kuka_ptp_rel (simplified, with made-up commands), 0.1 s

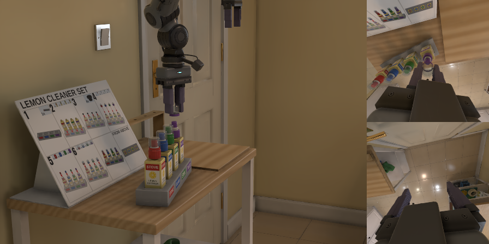R joints -38 111 22 127 -66 3 138, 348 -394 410, 0 0 -100, 0 -100 0, 94. L joints 41 81 -90 120 -48 -28 94, 236 394 202, 0 0 -100, -40 -92 0, 28. Torso joints 761. Base. Camera -477 1834 505, 42 -88 -21, -90 -43 -1

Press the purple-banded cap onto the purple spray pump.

L: GRIP(18.3)
